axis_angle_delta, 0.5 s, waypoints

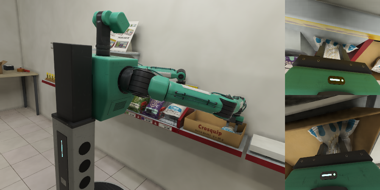R 658 -578 -1, -11 0 -99, -1 -100 1, 37. L 694 -182 125, 26 0 -96, 1 -100 0, 44. Base. Camera -554 -712 496, 78 57 -26, 60 -79 8

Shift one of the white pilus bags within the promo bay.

right position: -0.1 -0.1 0.1; rotation: 0.95 0.26 -0.14 0.2; gripper: 2.0
left position: 0.3 0.1 0.0; rotation: 0.06 -0.94 0.35 0.4
base: 0.0 0.0 0.0
